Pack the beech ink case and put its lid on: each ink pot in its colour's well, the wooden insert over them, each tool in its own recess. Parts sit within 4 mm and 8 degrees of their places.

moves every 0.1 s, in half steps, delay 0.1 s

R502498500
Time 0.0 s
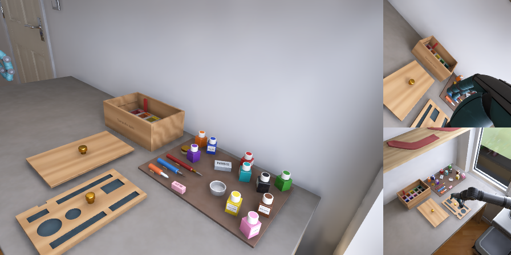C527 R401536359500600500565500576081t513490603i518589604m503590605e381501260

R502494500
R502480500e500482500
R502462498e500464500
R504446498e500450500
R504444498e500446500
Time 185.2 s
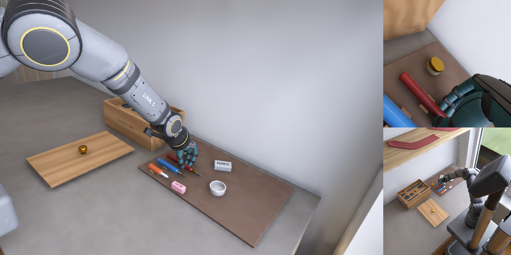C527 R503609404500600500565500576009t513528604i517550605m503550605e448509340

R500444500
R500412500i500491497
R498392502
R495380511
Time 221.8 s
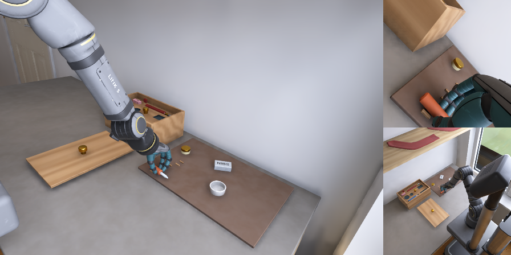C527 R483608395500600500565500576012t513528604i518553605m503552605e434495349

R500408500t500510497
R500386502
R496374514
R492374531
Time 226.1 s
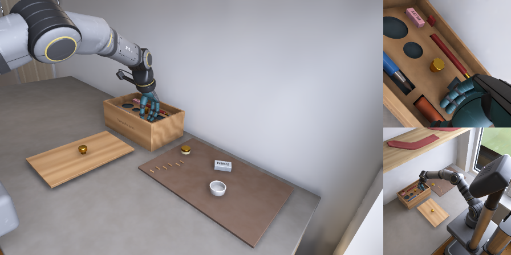C527 R466590442481595475557531576023t513522605i517556605m503557605e437512362

R502454496t500490500i501511501m500510500
R520438480t500485500i500516500m500515500e507474475
R541438458t500486500i500514500m500513500e517470460
R566456431504500496500e527464439
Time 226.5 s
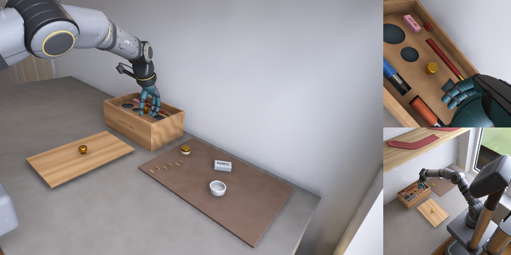C527 R467583441481595476557531576046t512511605i518569606m503569606e437510361

R585478413509502491500e529460423
R596498398513504489500
R603512393514504487500
R606520389513504489500
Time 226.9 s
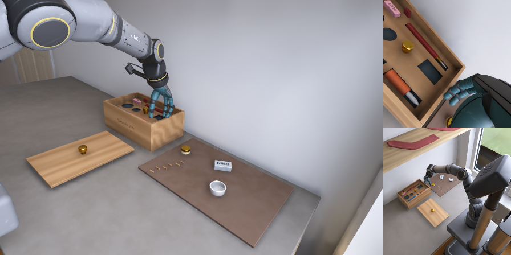C527 R478580430485597479558526577058t512504605i518575606m503574605e441504350

R606524389513504489500
R606524389513504489500
R606524389513504489500
R606526389513504489500e532526419
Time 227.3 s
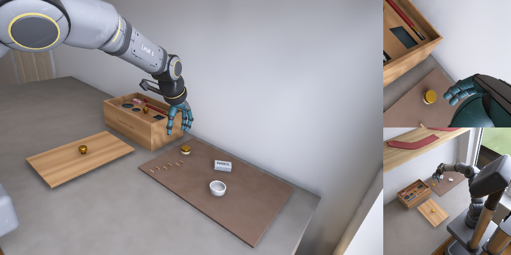C527 R497583411491599488561515577058t512504605i518575606m503574605e445502337

R605528391513504489500e532536419
R603532393516504488500e530544419
R599534397516506488500e527550425
R589540408511504489500
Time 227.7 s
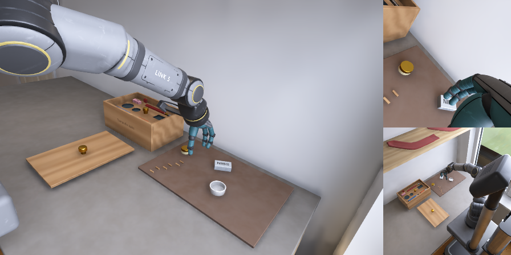C527 R513588394497600496564506577058t512504605i518575606m503574605e450507324

R576546420
R557556442
R537560462
R521546478
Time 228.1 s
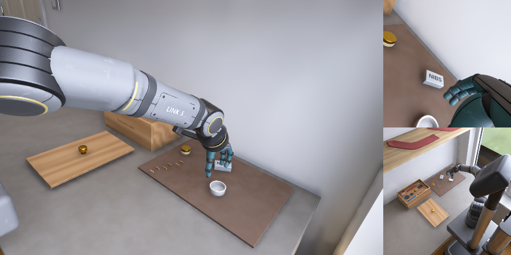C527 R525596382500600499565500576058t512504605i518575606m503574605e453516316

hold
R504510496
hold
hold
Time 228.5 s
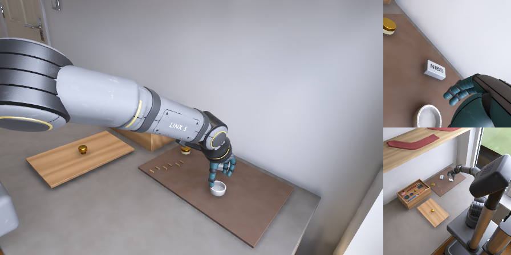C527 R527600380500600499565500576058t512504605i518575606m503574605e454521315

hold
R498514502502502500500
R498528502
R498540502
R500540500
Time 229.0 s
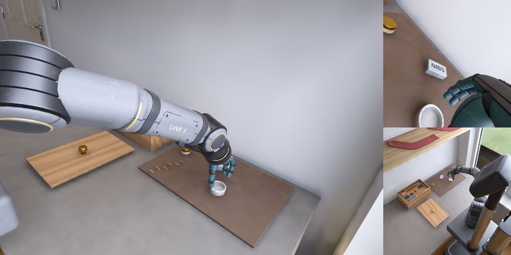C527 R526602380500600500565500576058t512504605i518575606m503574605e454522316

R500530500
hold
hold
hold
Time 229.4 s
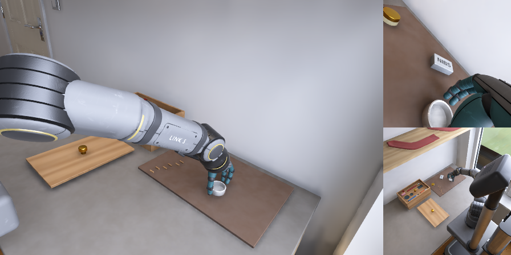C527 R526607380500600500565500576058t512504605i518575606m503574605e455525316

hold
Rt500502500i500499500m501497500
Rt500504500i500497500m501495500
Rm500495500
Rt500504500i500497500m500495500
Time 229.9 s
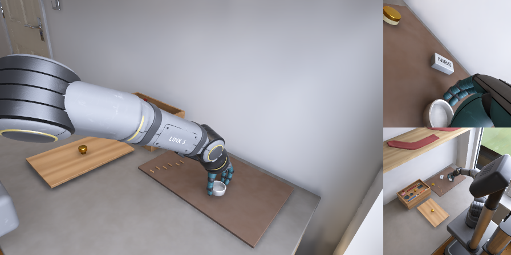C527 R526608380500600500565500576055t512505605i518574606m504572606e455525316

Rt500504500i500497500m500495500
Rm500495500
Rt500504500i500497500m500494500
Rt500504500i500496500m500494500
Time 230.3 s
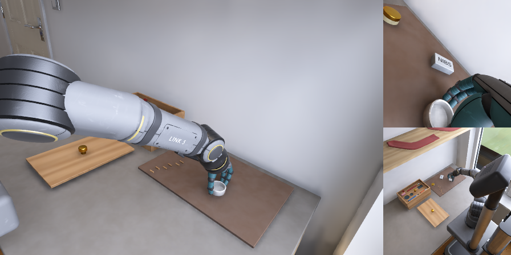C527 R526608380500600500565500576046t513510605i518570606m504566606e455525316

Rt500499500m500500499
Ri500495500
Ri500494500
Ri500494500
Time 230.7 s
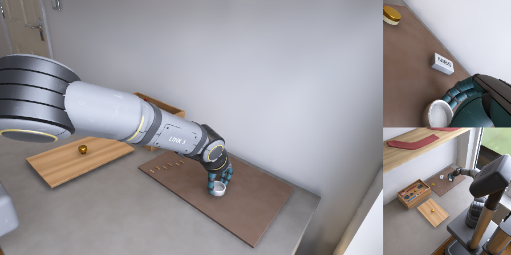C527 R526608380500600500565500576044t513509605i518566606m503565605e455525316

Rt500501499i500498499
Rt501508499i500496499m500499500
Rt501514499i500494499m500497500
Rt501515499i500491499m500496500
